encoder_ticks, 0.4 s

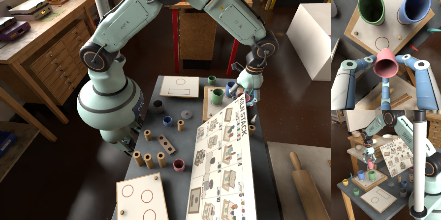R joints -1 43 81 0 51 -8, 583 9 146, 0 0 -100, 99 16 0, 49, tips 0 -32 146, 28 17 146, -29 17 146. Torso joints 312. Base. Camera 386 -554 705, -18 62 -76, 98 18 -9
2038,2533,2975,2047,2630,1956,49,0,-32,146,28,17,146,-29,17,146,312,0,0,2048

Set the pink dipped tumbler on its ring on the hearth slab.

2027,2531,3055,2048,2553,1966,35,0,-21,143,16,9,141,-16,9,142,312,0,0,2048
